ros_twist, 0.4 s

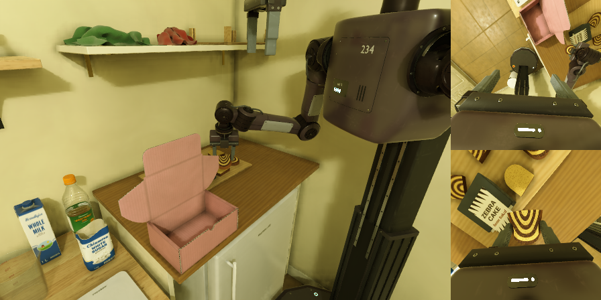R 387 -341 1038, -3 -21 -98, -99 16 -1, 60. L 376 -6 1460, 0 0 -100, 0 -100 0, 110. Base. Camera 563 527 1472, -19 -89 -41, -98 20 0

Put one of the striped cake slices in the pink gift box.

right_twist: {linear: {x: -0.084, y: 0.207, z: 0.000}, angular: {x: 0.00, y: 0.00, z: 0.63}}
right_gripper: {position: 0.059}
left_twist: {linear: {x: 0.000, y: 0.000, z: 0.000}, angular: {x: 0.00, y: 0.00, z: 0.00}}
left_gripper: {position: 0.110}
cmd_vel: {linear: {x: 0.000, y: 0.000}, angular: {z: 0.000}}
